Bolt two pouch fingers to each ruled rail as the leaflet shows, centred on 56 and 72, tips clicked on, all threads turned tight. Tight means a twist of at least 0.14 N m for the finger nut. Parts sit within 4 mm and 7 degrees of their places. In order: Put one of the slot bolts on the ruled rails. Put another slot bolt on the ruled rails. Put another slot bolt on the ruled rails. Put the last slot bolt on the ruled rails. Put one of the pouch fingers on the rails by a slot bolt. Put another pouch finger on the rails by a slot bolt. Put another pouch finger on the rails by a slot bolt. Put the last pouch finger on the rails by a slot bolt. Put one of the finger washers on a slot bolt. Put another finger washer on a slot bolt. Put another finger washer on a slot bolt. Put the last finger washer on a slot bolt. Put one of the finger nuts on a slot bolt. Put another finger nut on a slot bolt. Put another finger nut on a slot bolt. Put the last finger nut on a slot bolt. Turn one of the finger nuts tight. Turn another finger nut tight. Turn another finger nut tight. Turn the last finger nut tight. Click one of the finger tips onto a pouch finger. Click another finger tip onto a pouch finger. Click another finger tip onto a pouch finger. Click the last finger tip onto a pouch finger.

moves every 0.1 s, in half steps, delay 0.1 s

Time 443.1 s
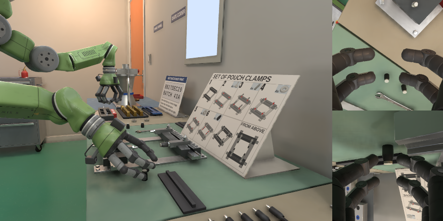C510 R490557380581559494508500600021t519482646i518519646m482520646r482480646e383496335 L433539521500600500555500584032t518524631i518476630m482476630r482524630e383488462

Rt500504500i500496500m500496500r500504500
Rt500504500i500496500m500496500r500504500
Rt500505500i500496500m500496500r500504500
Rt500504500i500495500m500496500r500505500
Rt500499500i500501500m500496500
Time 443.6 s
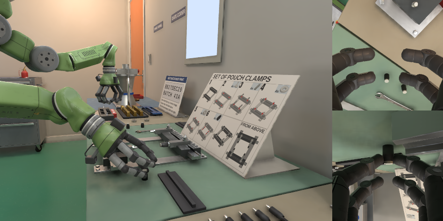C510 R490557380581559494508500600011t519488647i518515647m482514646r482486646e384496335 L433539521500600500555500584032t518524631i518476630m482476630r482524630e383488462

Ri500500499m500496500r500505500
Ri500500499m500496500r500505500
Rm500496500r500505500
Rm500496500r500505500
Rm500495500
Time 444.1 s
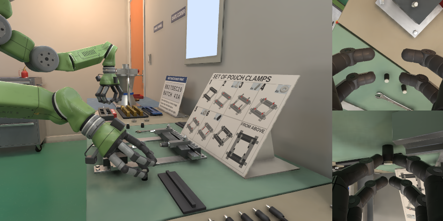C510 R490557380581559494508500600013t519487647i518515646m482508646r482493647e384496335 L433539521500600500555500584032t518524631i518476630m482476630r482524630e383488462

Rt500503499i500497499m500497498r500503498
Rt500507498i500491497m500492496r500508496
Rt500510496i500486495m500488493r500513493
Rt500507497i500489496m500490495r500511495
Rt500507497i500489496m500490495
Rm500490496r500511495
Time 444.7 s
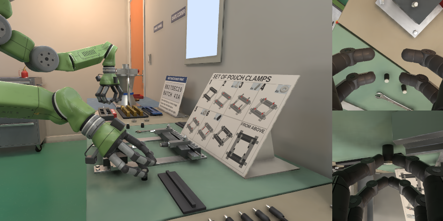C510 R490557380581559494508500600008t519489646i518513646m482506646r482495646e384496335 L433539521500600500555500584032t518524631i518476630m482476630r482524630e383488462

Ri500489496m500489495
hold
Rt500508497i500488496r500512495
R498488499i500488495
R498466499m500488495r500512494
R498440499
R498422499
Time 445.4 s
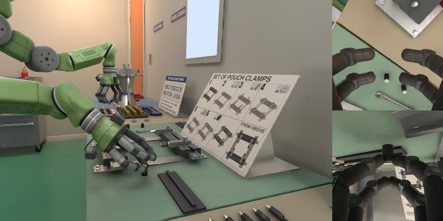C510 R490552380581559494508500600008t519489646i518513646m482507646r482495646e383495335 L433539521500600500555500584032t518524631i518476630m482476630r482524630e383488462

R498422499
R498438499
R498462499
hold
hold
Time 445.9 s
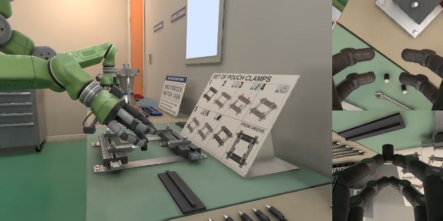C510 R490537380580559494508500600008t519489646i518513646m482507646r482495646e381491333 L433539521500600500555500584032t518524631i518476630m482476630r482524630e383488462

hold
B504497500
B512488499
B523476499
B530467498
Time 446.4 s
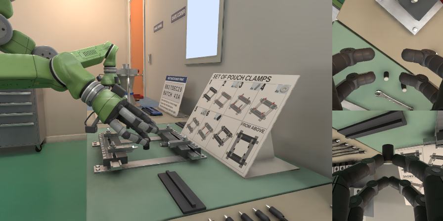C510 R493536379581558493508500600008t519489646i518513646m482507646r482495646e384491332 L436539520501600500555500584032t518524631i518476630m482476630r482524630e386488461

B531466498
B525473498
B514486500
hold
hold
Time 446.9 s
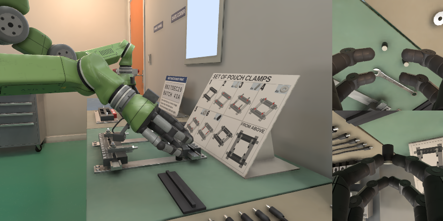C510 R511538368580559494509499600008t519489646i518513646m482507646r482495646e401491323 L455538509499600501555499583032t518524631i518476630m482476630r482524630e404488452

hold
hold
hold
hold
hold
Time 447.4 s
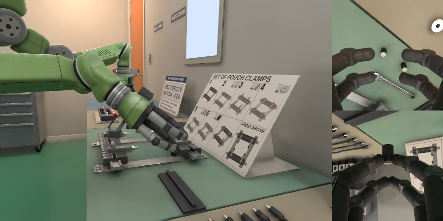C510 R509537370581559493509500600008t519489646i518513646m482507646r482495646e401491324 L453539511500600500555500583032t518524631i518476630m482476630r482524630e403488453

hold
hold
hold
R483500530500492500500e507510492 Le500498500
R470500562499482502500
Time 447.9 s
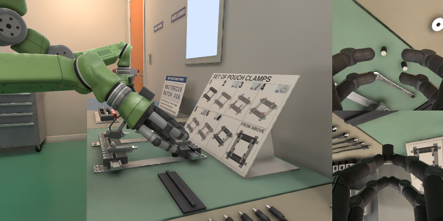C510 R509537371581559493508500600008t519489646i518513646m482507646r482495646e401491324 L453539511500600500555500583032t518524631i518476630m482476630r482524630e404488453

R456500589501474504500
R449498603499472508500
R453500604495474526500
R463502593491478544500
R480504569485486561500
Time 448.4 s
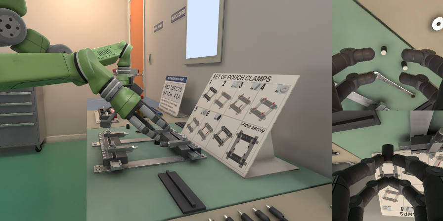C510 R498537395572568508487502599008t519489646i518513646m482507646r482495646e409493324 L453539511500600500555500583032t518524631i518476630m482476630r482524630e404488453

R492510546481492572500
R499512534480492576500
R501514528479492577500
R502518526481492578500
R502518526482492576500
